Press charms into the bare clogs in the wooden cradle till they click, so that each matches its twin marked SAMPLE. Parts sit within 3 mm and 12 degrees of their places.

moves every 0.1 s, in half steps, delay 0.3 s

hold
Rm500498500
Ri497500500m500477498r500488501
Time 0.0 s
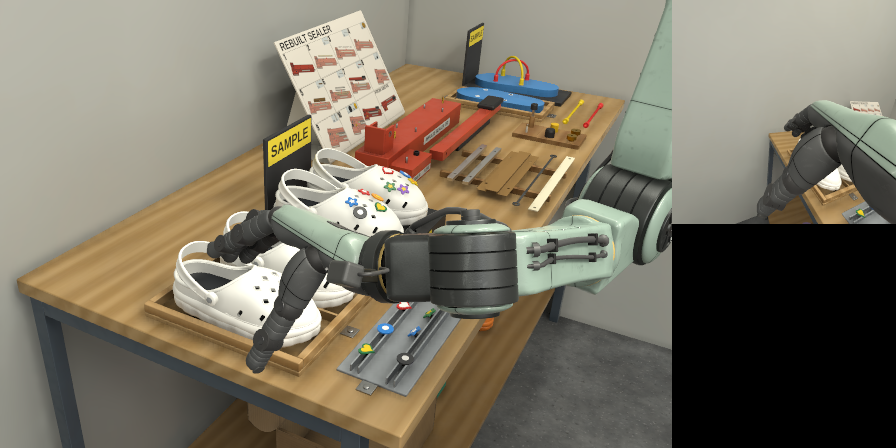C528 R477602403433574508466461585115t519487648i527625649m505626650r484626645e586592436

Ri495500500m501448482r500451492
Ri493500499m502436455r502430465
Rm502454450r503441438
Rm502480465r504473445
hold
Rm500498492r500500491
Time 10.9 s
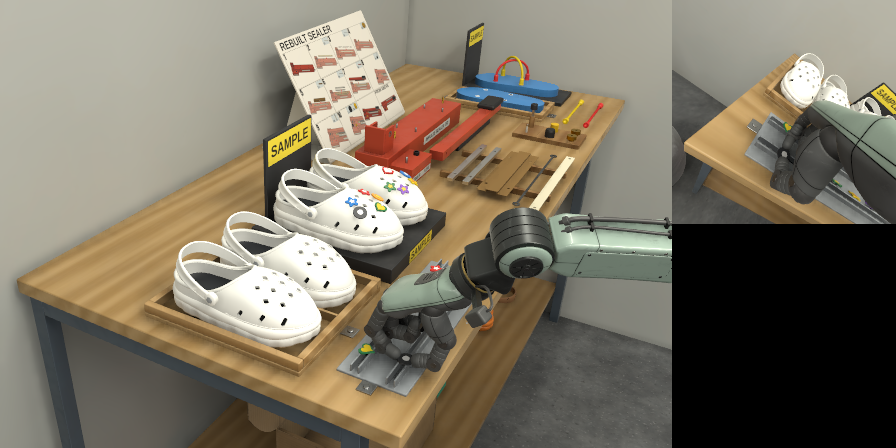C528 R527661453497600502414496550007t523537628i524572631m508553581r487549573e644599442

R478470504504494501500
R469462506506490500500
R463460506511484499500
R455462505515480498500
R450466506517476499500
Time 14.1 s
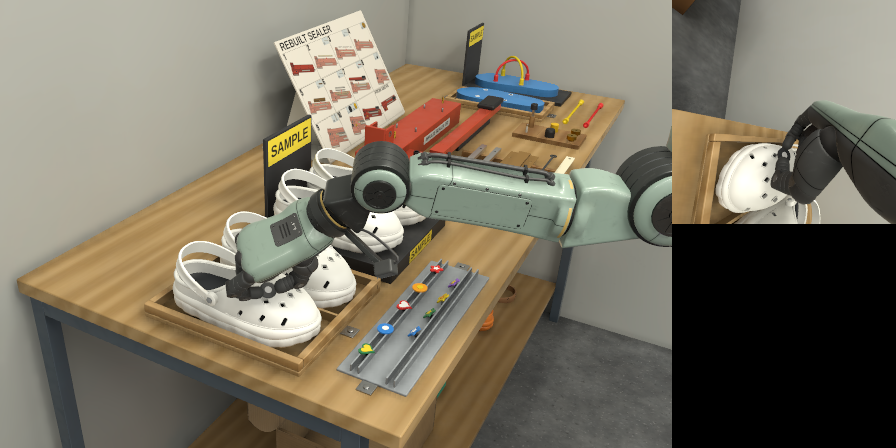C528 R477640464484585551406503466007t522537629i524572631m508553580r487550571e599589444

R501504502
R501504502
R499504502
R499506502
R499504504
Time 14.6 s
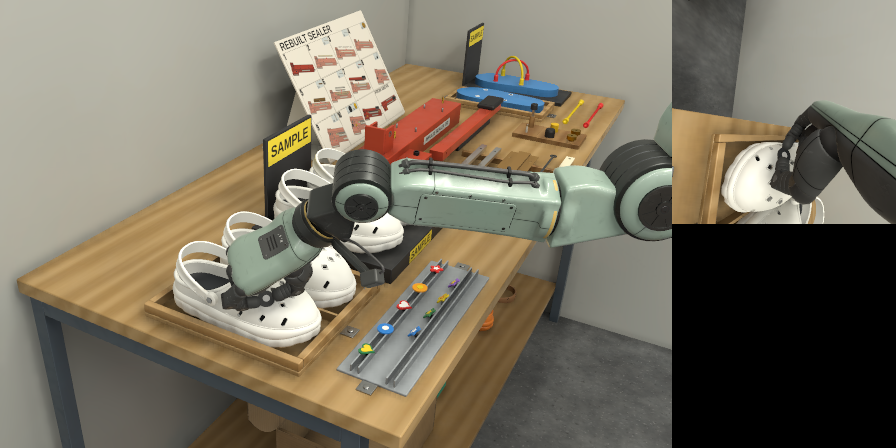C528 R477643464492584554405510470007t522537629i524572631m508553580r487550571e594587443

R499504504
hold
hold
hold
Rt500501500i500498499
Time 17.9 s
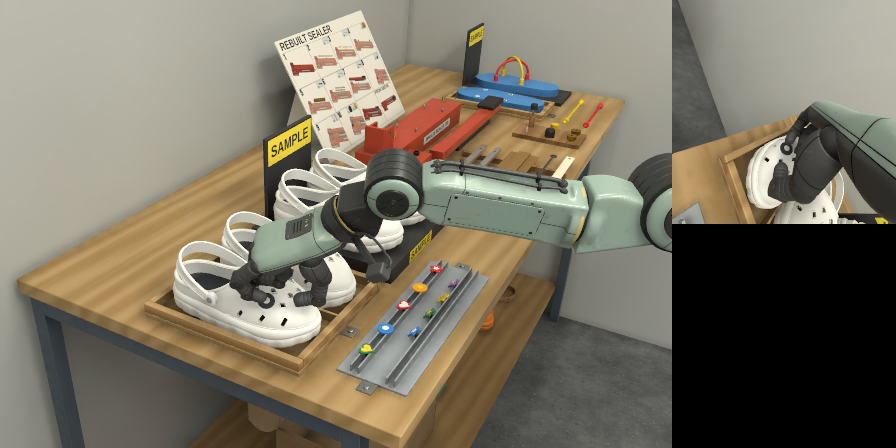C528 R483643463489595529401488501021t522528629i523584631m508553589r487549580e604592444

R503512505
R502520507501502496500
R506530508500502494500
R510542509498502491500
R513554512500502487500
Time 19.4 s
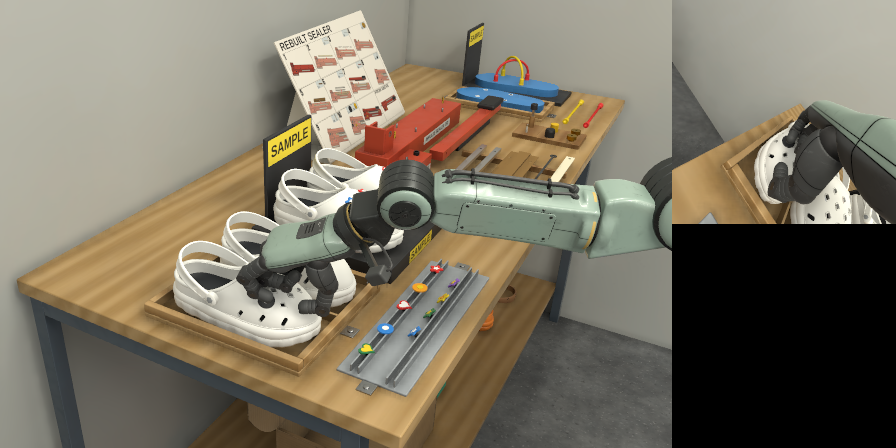C528 R484646464485597520403482514021t522528629i523584627m508553589r487549580e607593445

R504502495499502496500i499501506
R504494493499500496500
R504488493499500496500i499503501
R509488492i500502499
R521494494497500497500i501500495
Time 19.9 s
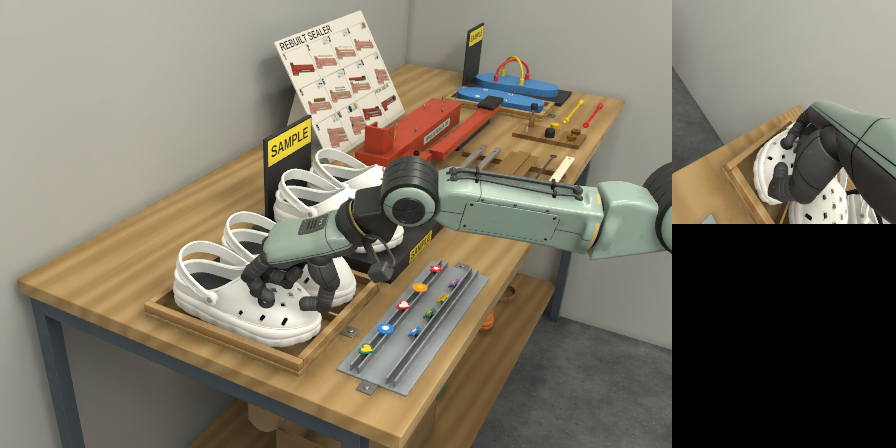C528 R484643463484597520403481515020t522528629i522583636m508553589r487549580e609594444

R535500496493500496500i501499495
R546504499491500495500
R561510497490500493500
R572516496488502492500i500500499
R573526499488502492500
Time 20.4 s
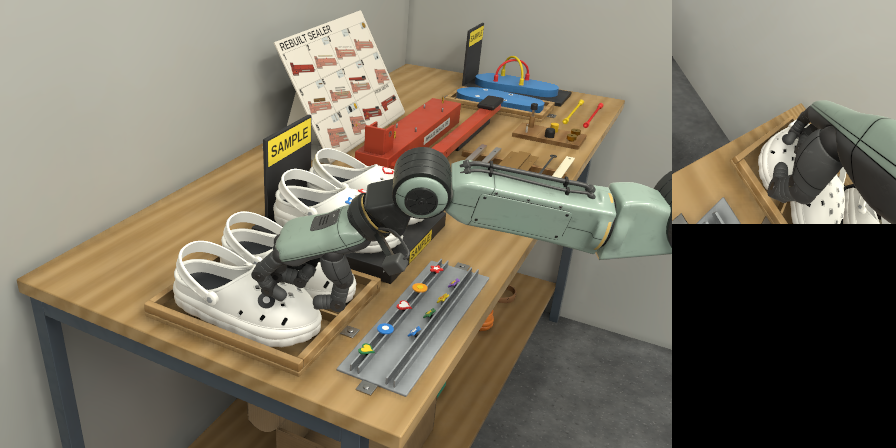C528 R490642461487598516402485515021t522528629i523584631m508553589r487549580e613595444

R569534499488500492500
R557534498490500493500
R544530498492500493500
R530524498493500496500
R519520499
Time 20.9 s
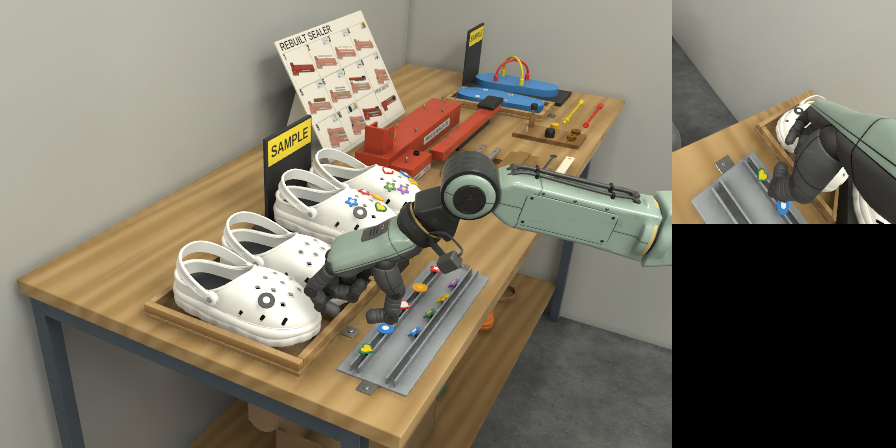C528 R510648459493600505402493517021t522528629i523584630m508553589r487549580e628598444

R510512501
hold
hold
hold
hold
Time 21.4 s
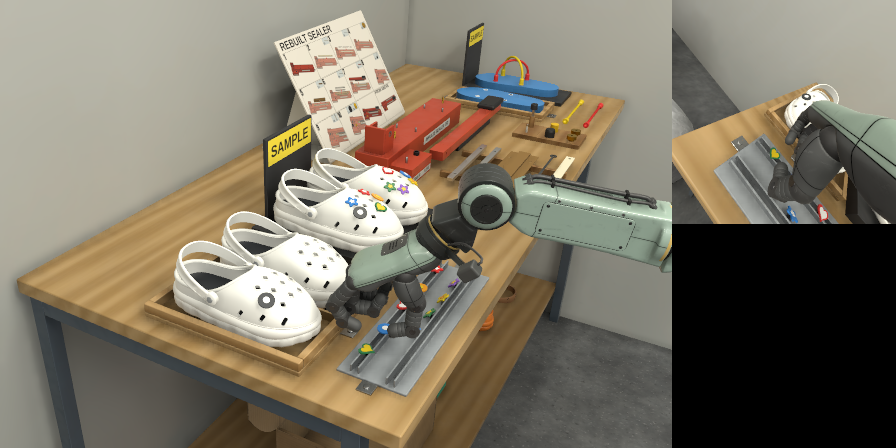C528 R516653459496600501402496517021t522528629i523584630m508553589r487549580e634599443

R491516495
R482532489
R486532492
R494524498
R500516500
R500508500
R500504500
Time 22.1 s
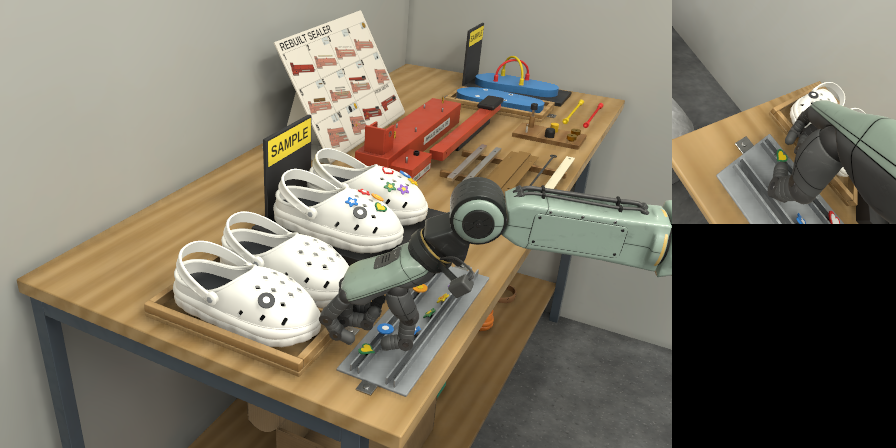C528 R514658457496600501402496517021t522528629i523584630m508553589r487549580e631599443

hold
hold
hold
Rt500502500i500499500
Rt500505500i500495500
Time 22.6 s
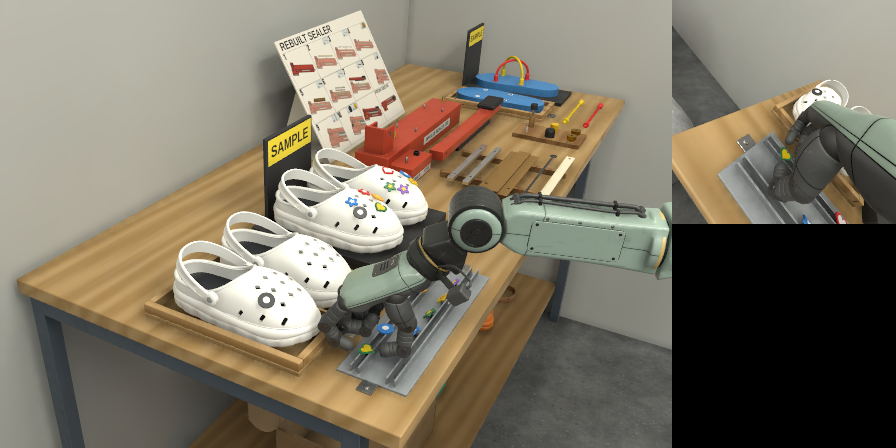C528 R513661457496600501402496517021t522528629i523584630m508553589r487549580e631599443

hold
Ri500495500
Rt500502500i500495500
Ri500495500
Rt500502500i500495500
Rt500503500i500495500
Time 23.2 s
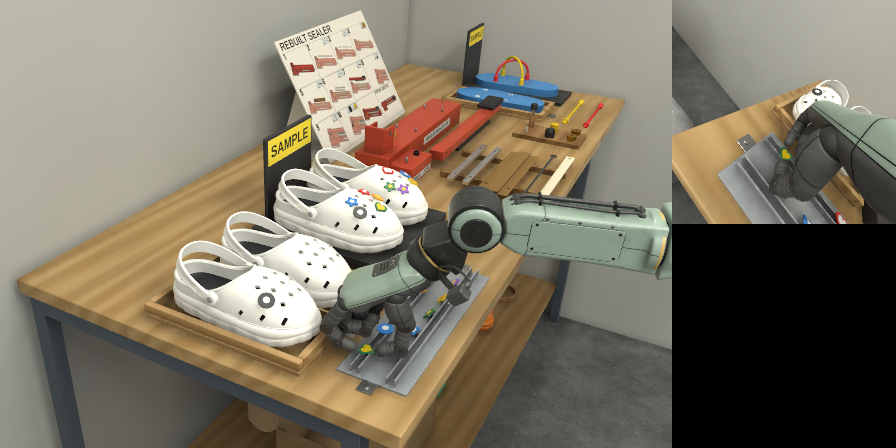C528 R513661457496600501402496517014t522533629i523579630m508553589r487549580e631599443

Rt500504500i500495500
Rt500501500i500499500
Rt500501499i500499499m500500499r500500499
Ri501498498m500500496r500500496
Rt501503499i501496499
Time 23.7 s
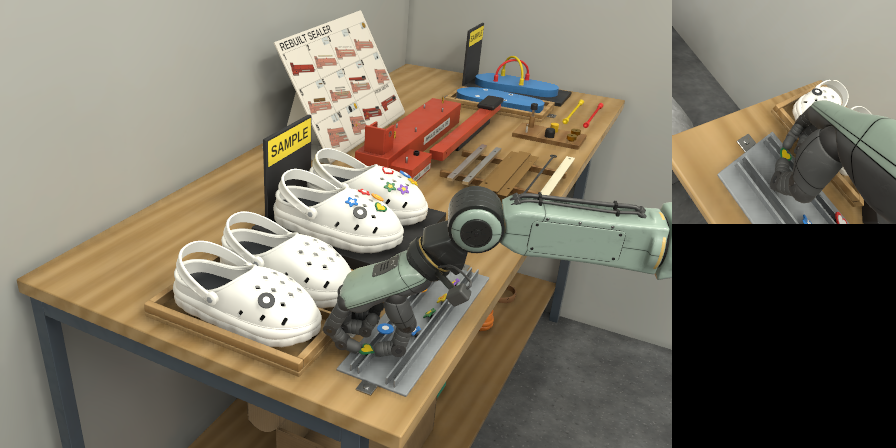C528 R513661457496600501402496517007t522536629i524572631m508553589r487549580e631599443

Rm500500496r500500496
Rm500500496r500500497
Rm500500496r500500497
Rm500500496r500501497
hold
R500496500
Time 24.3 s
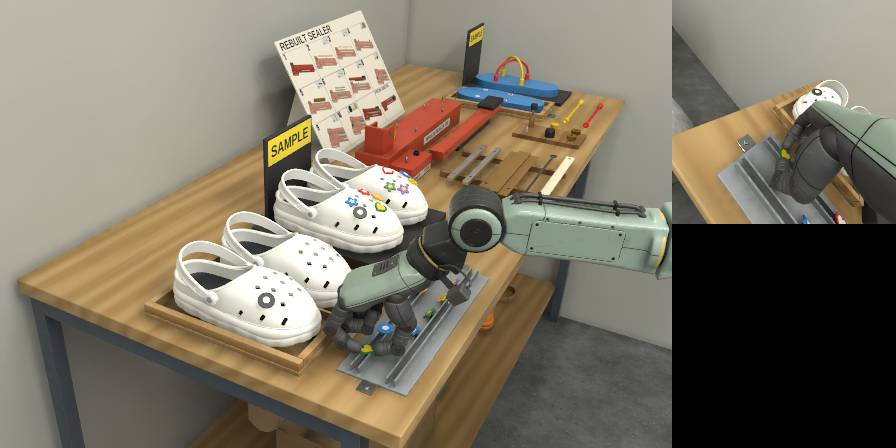C528 R513661457496600501402496517007t522536629i524572631m508553584r487549575e631599443

R498488499
R498480501500504500500
R495476503499510502500
R493474502498516506500
R493472504498522506500
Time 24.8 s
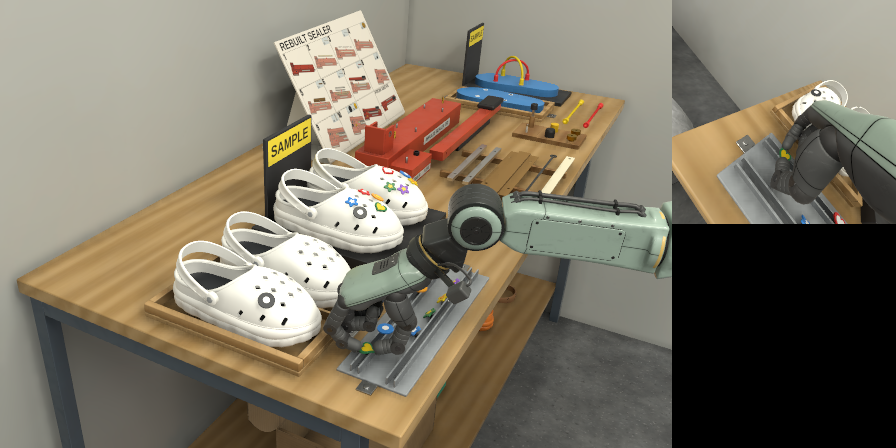C528 R513660457496600501402496517007t522537629i524571631m508553580r487550572e631599443

R490474505498528506500
R488478505498532508500
R488482505497534510500
R488484505500534508500
R488484505500534508500
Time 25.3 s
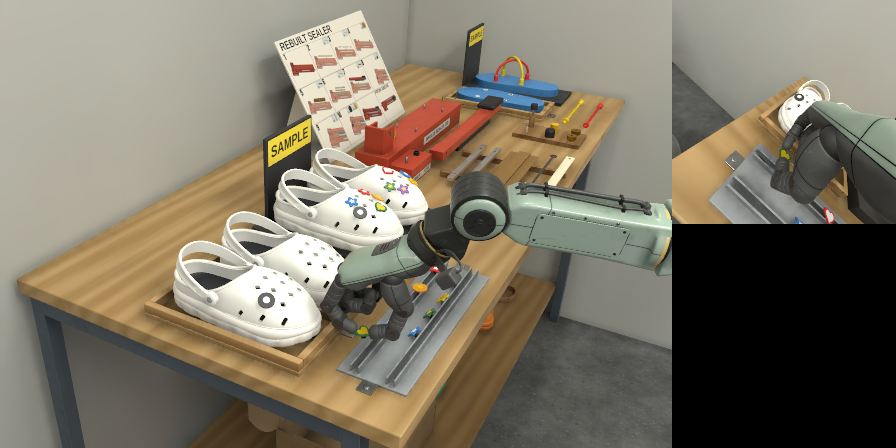C528 R511653458492600501407492535007t522536629i524571631m508553580r487550572e631599443

R488484505498534508500
R486486504498536508500
R484486506497536510500
R484486506498534508500
R486488506498534508500
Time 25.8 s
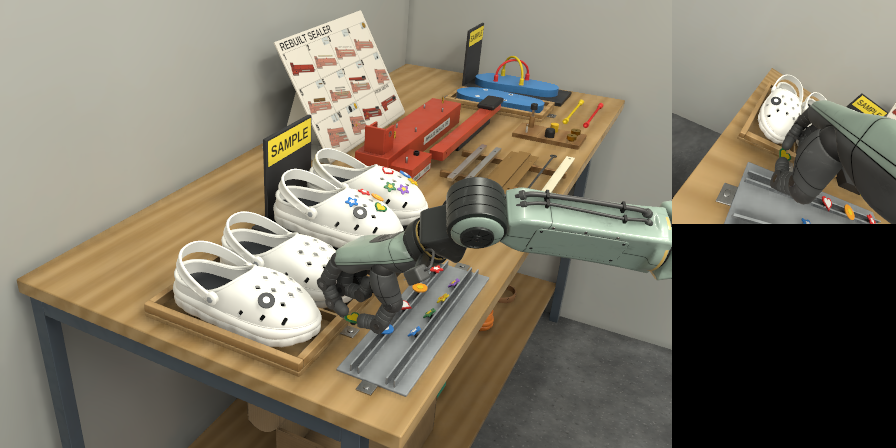C528 R508648460484599503424486564007t522536629i524571631m508553580r487550572e629598442

R484488506500536508500
R483488508500536508500
R482488505498534508500
R482490505498534508500
R481490507498534508500
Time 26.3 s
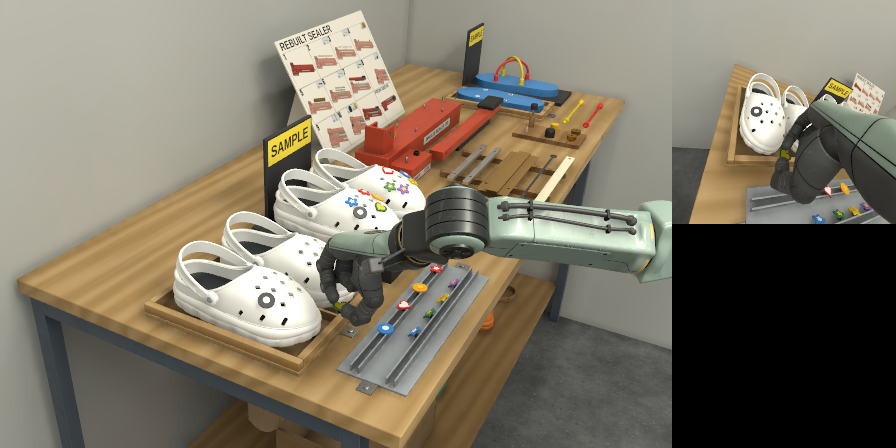C528 R503644462477597507452482586007t522536629i524571631m508553580r487550572e620597440

R481490507498534508500
R483492508498536508500
R481494507498536508500
R479496506498532508500
R479500508498530508500
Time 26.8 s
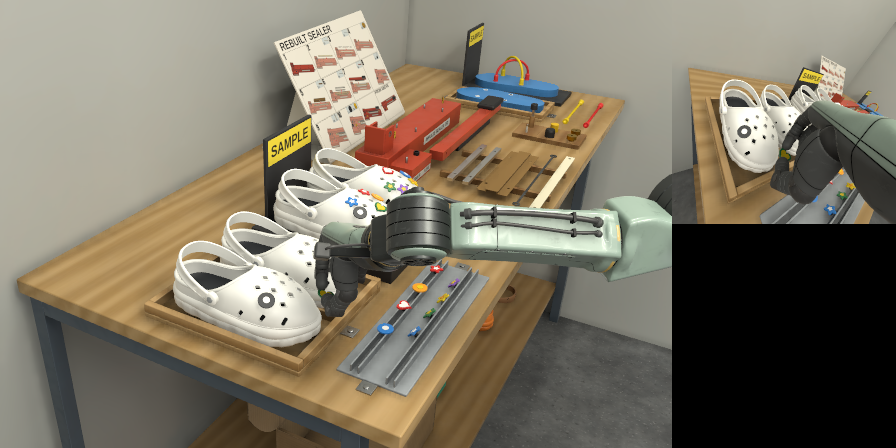C528 R498641464472595514484481597007t522536629i524571631m508553580r487550572e608593437

R483502510498528506500
R486502506499522504500
R488504505499516504500
R493504504499510502500
R497502503
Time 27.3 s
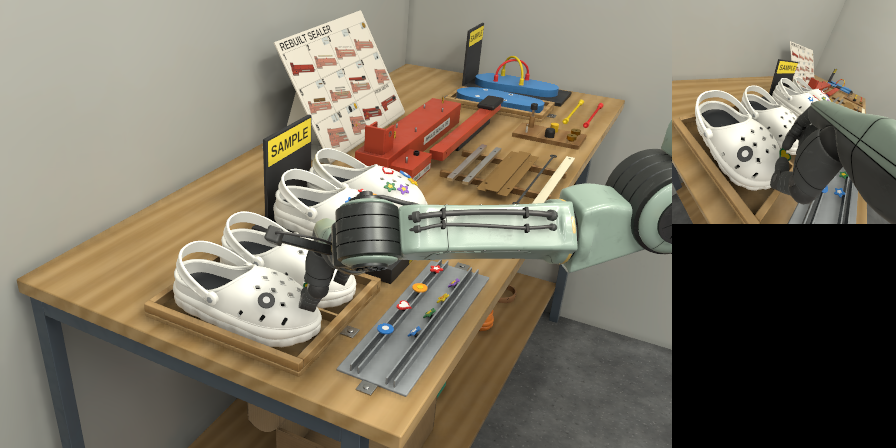C528 R492640467471593521516483597007t523536629i524571631m508553580r487550572e593586435

hold
R500500500500500500500
hold
hold
hold
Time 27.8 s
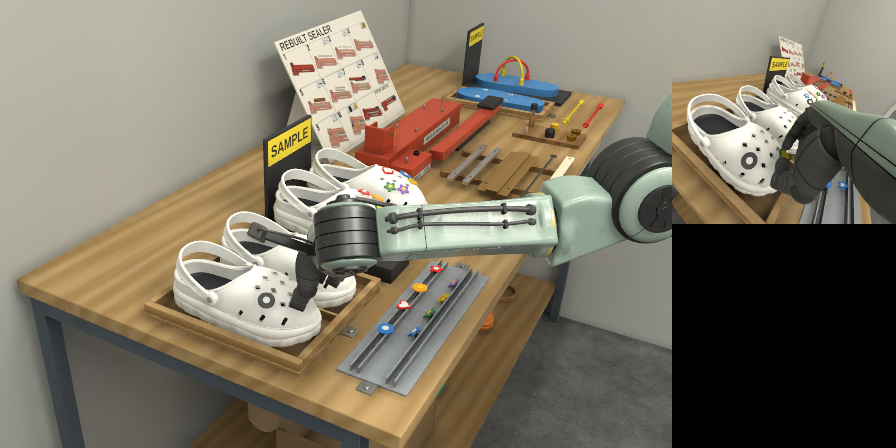C528 R490641468471593523525484596007t523536629i524571631m508553580r487550572e588583435

hold
R488504507503492511500
R478508512506484521500
R486510511506488514500
R494508505
R498508501
R498506501
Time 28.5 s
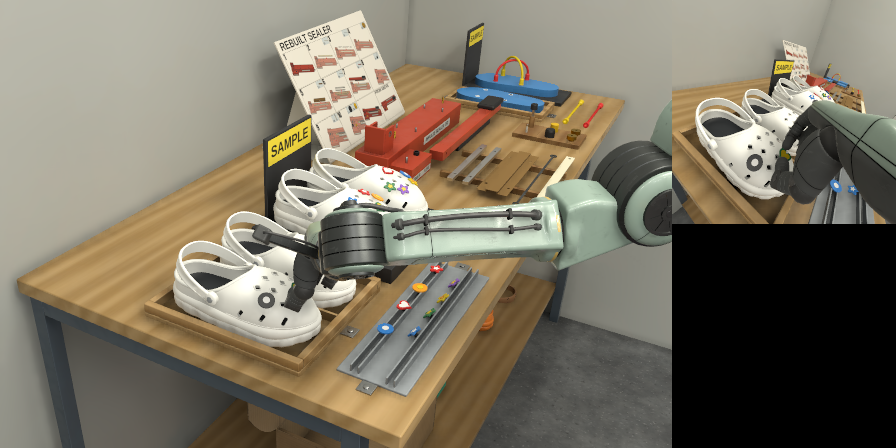C528 R487642469463590523520483596007t523536629i524571631m508553580r487550572e591585435

hold
R499504502
R499506502
R499506502
hold
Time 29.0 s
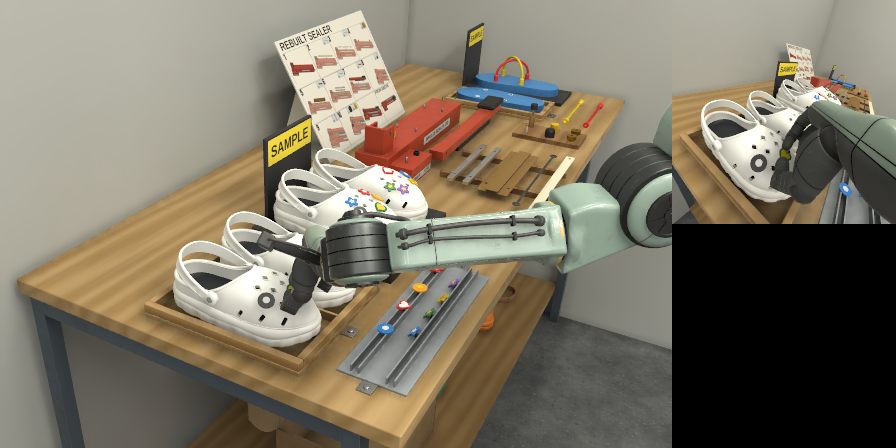C528 R486643470460589524519482597007t523537629i524571631m508553580r487550572e591585436

hold
Rt500502499
Rt500501500i500499500
Rt500499500i500501500
hold
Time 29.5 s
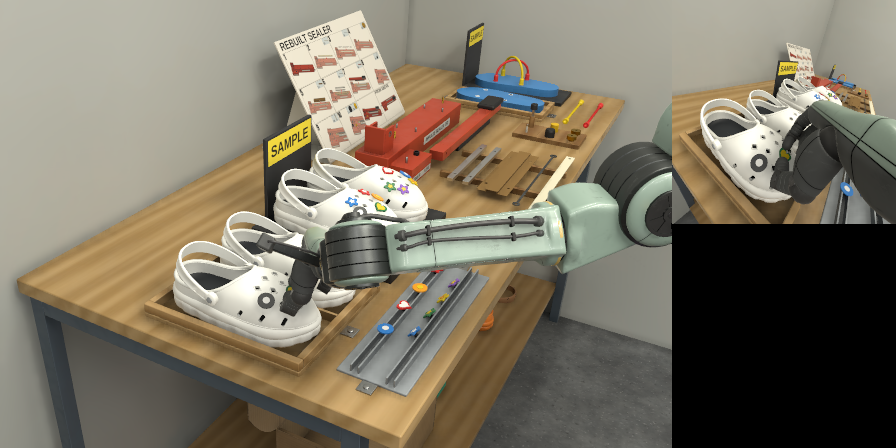C528 R486644470460589524519482597006t523537629i524571631m508553580r487550572e591585436

Rt500499500i500501500
Rt500498500i500502500
Rt500496500i500504500
Rt500493500i499508499m500500503r500499502
Rt500492501i499510499m500500506r500499505
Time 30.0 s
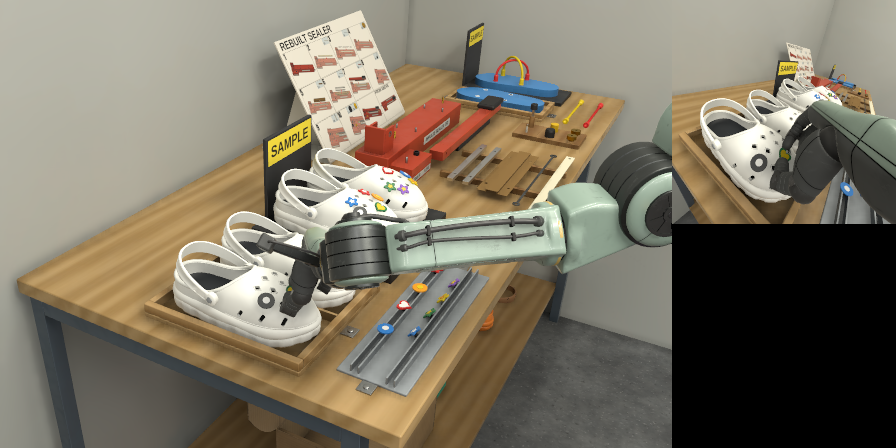C528 R486644470460589524519482597008t523535629i524572631m508553580r487550572e591585436

Rt499496500i498508500m500500507r500499506
Rm500500505r500500505
Rt499502499m500500503r500500503
Rt500501500m500500502
Rr500500501
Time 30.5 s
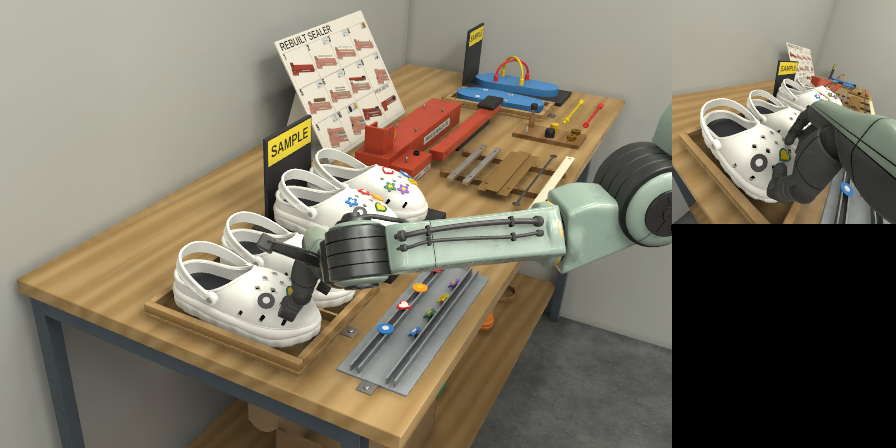C528 R486644470460589524519482597022t523527629i523583630m508552586r487548576e591585436

Rm500500501
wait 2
R502494499
R504488493499498498500
R504492480500492487500
R501498469499486475500
R498504464498484470500
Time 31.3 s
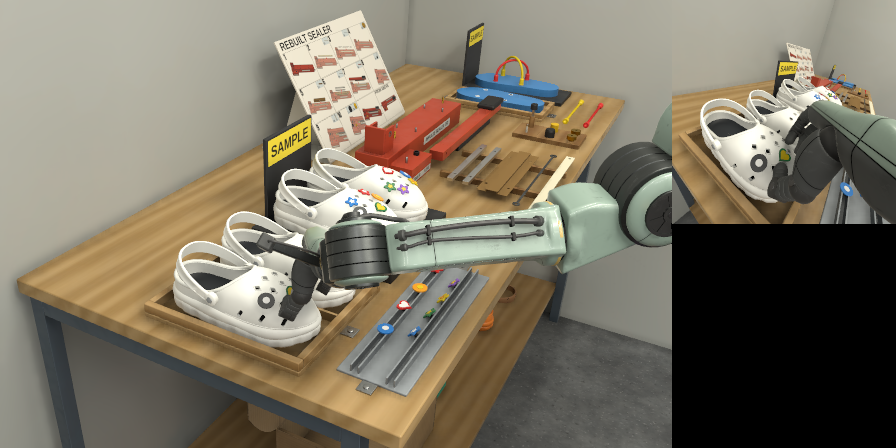C528 R486644470460589524519482597021t522528629i522584631m508552589r487548579e591585436

R495506467498484470500
R495510482497490480500
R497512497
R501520504496500499500
R502530507494500498500
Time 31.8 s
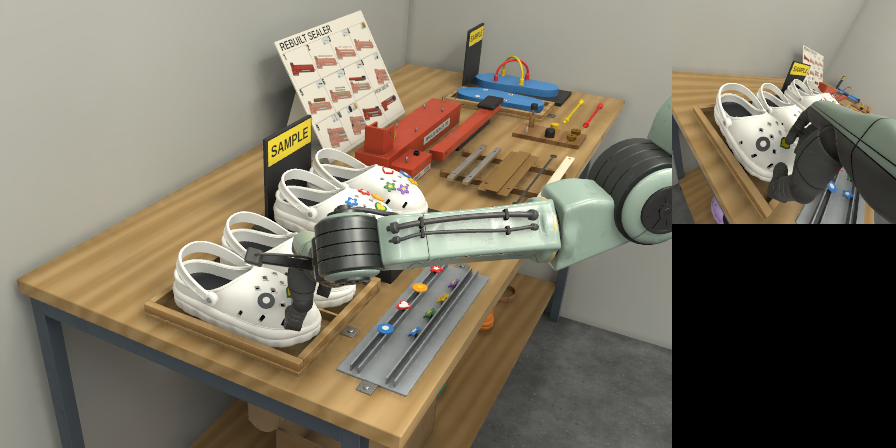C528 R487644462478596519503481598021t522528629i522584631m508552589r487548579e587583433

R502540507492500498500
R503550505491500495500
R505560506489498495500i499502505
R505566506489498495500i498503508
R503566505
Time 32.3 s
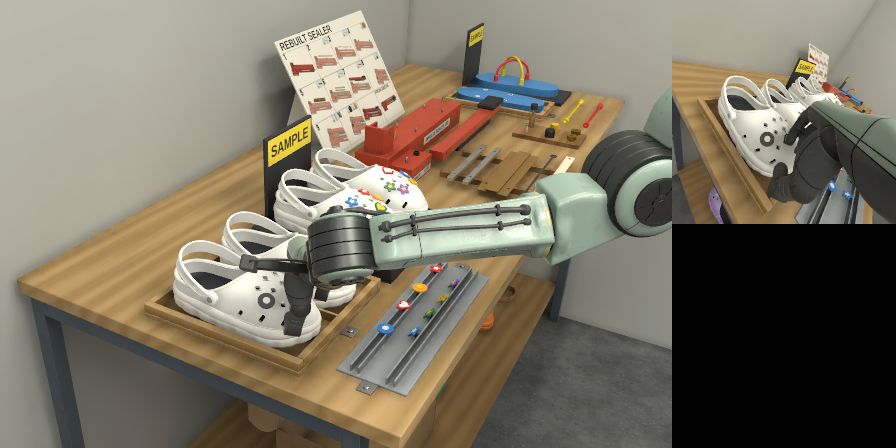C528 R487646462479596517502483599021t522528629i523583626m508552589r487548579e585581434

R503566503
Ri498506512
Ri497507513
R504562501
R502548499490498493500i497507513
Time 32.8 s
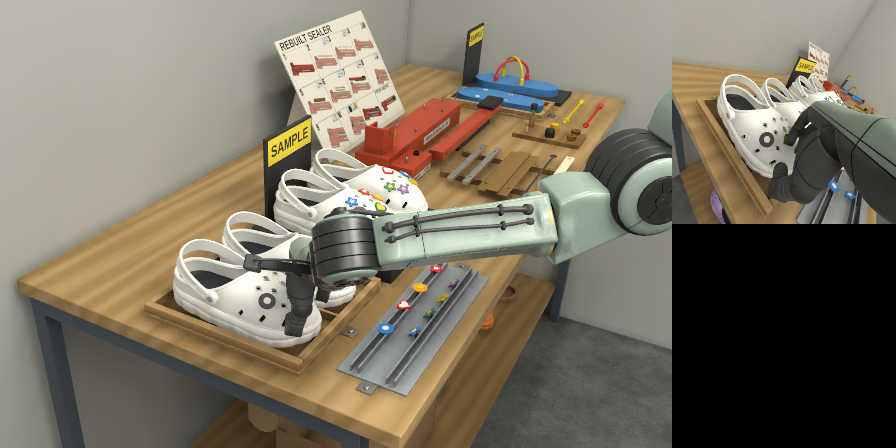C528 R487647463478596517502483599019t522528629i524580623m508552589r487548579e585581434

R503530497493500494500i497508513
R503516497495500496500
R502502499496500499500
R504494499i498507505
R508490500
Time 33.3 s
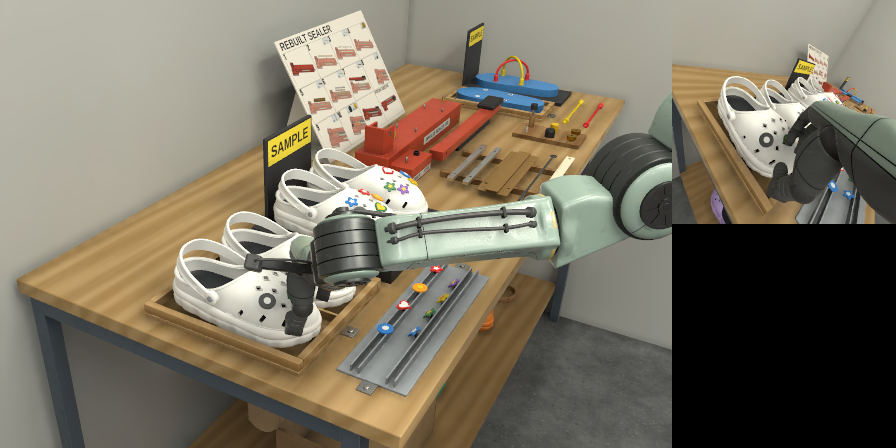C528 R487645462477596518502482598020t522528629i523582630m508552589r487548579e586582434

R512490501496496499500i499504500
R516492503499492498500i501498496
R521496506499486496500i501496495
R527496508499480496500i501496496
R535500510500474494500i501498498
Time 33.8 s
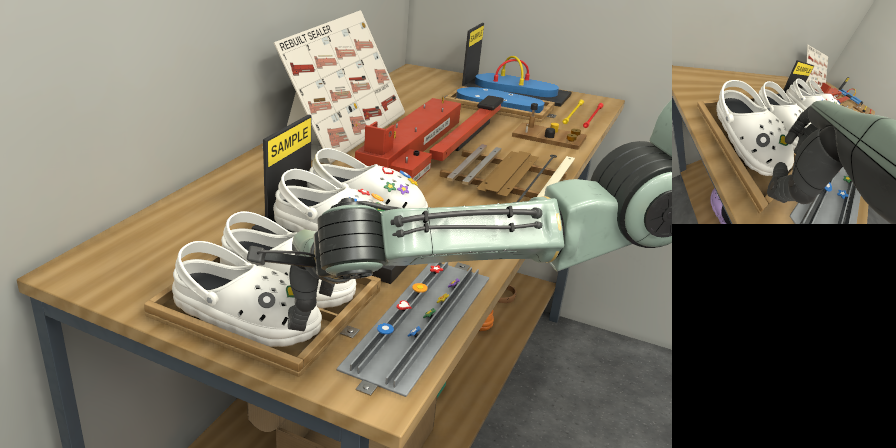C528 R488643461478596516500483599024t522528629i521589636m508552589r487548579e590585434

R541502510500468492500
R542504512500466492500
R540506514500466492500
R538508513500464492500
R540510514500464492500
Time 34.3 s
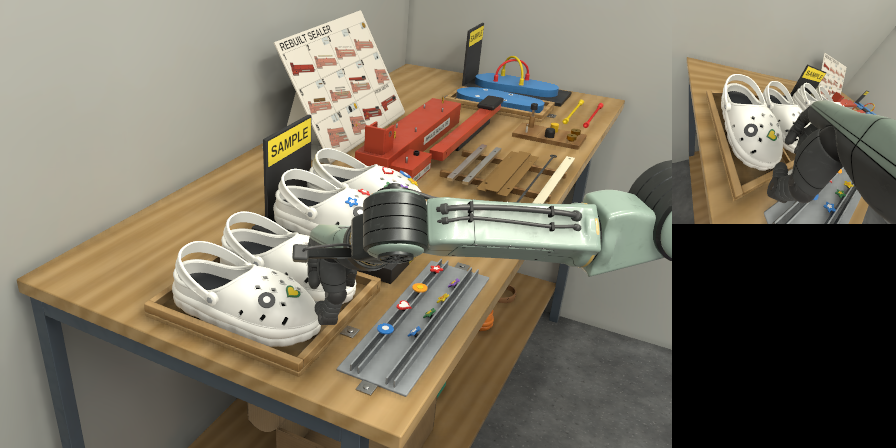C528 R497642463481597512478484596021t522528629i523584631m508552589r487548579e605592437

R540512514500464492500
R540514514500466492500
R540514514501466490500
R538516513501464490500
R536520511500466492500
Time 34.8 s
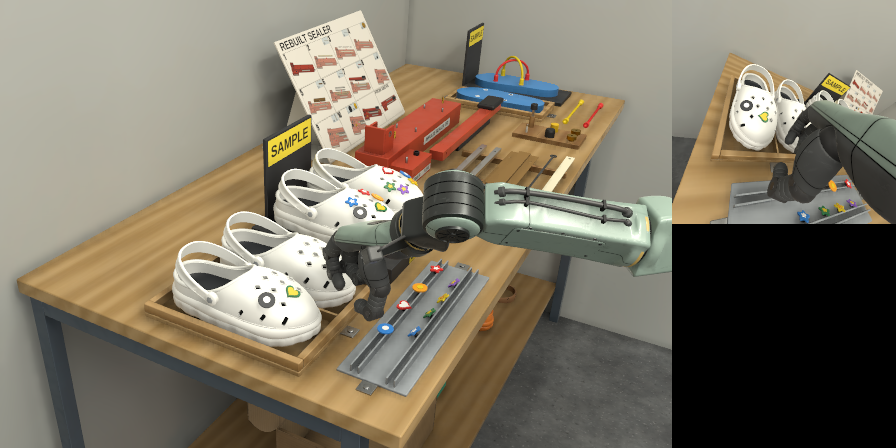C528 R508644466486599506445487583021t522528629i523584631m508552589r487548579e623597441

R536524511500470492500
R530522511500474494500
R524520509499478496500
R517516507499486496500
R513514504499492496500
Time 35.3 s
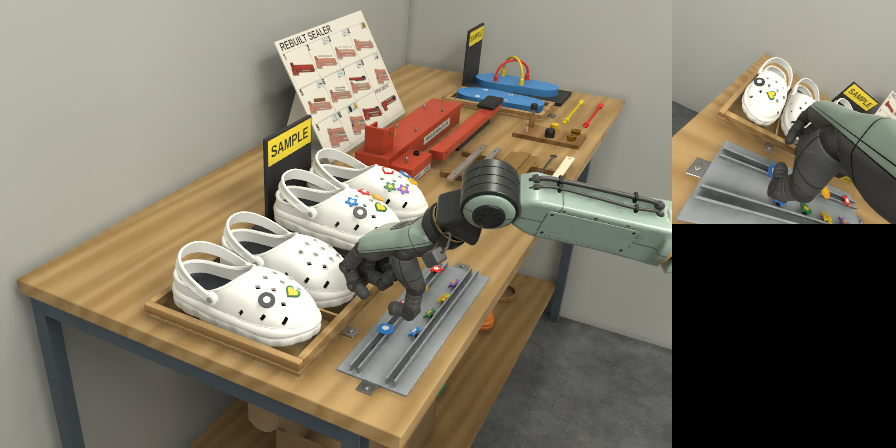C528 R519649469494600503421493561021t522528629i523584631m508552589r487548579e635599443

R506508502
hold
hold
hold
hold
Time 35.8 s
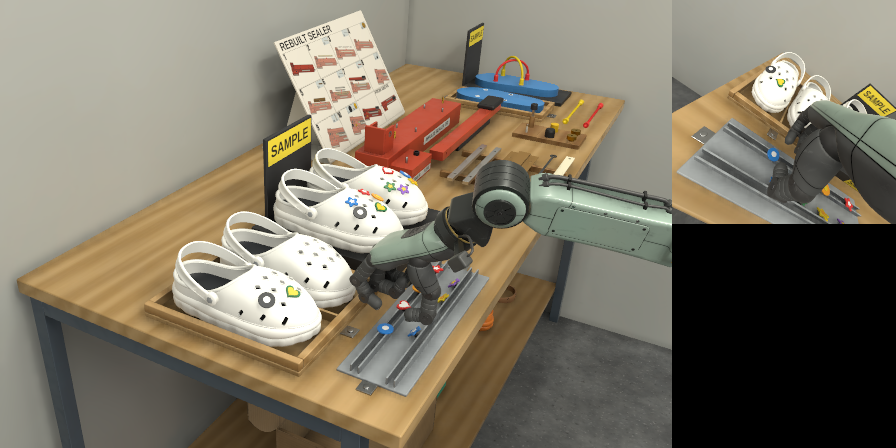C528 R524653471497600502414496550021t522528629i523584631m508552589r487548579e639599442

R492518500
R484534499
R486532498
R494524498
R500518500
R502510501
hold
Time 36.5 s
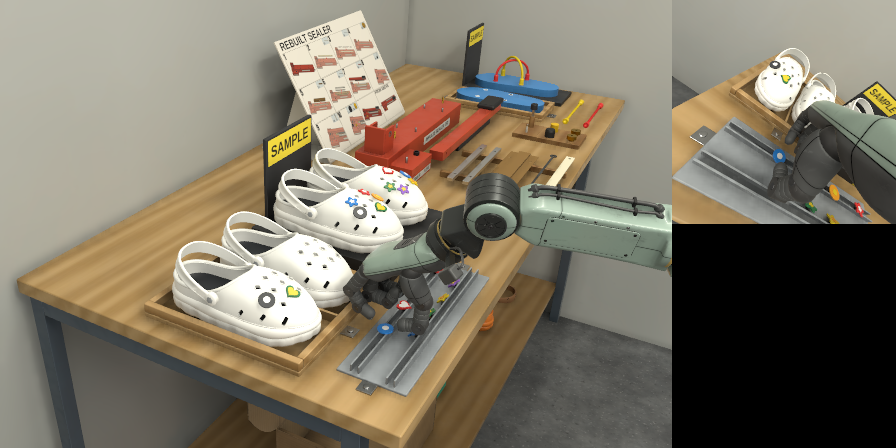C528 R521658471497600502414497550021t522528629i523584631m508552589r487548579e636599443

hold
hold
Rt500503500i500496500
R500500500t500504500i500494500
hold
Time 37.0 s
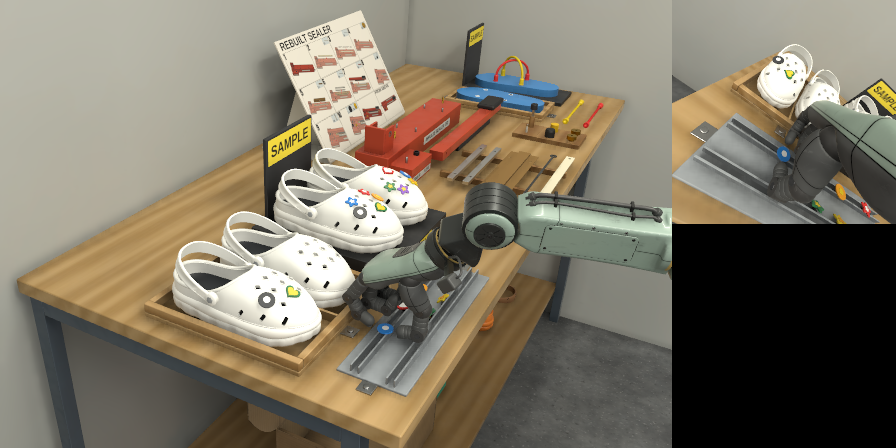C528 R521661471497600502414496550021t522528629i523584631m508552589r487548579e636599443

Rt500503500i501494500
Ri501494500
Rt500502500i501494500
Rt500503500i501494500
Rt500504500i501494500
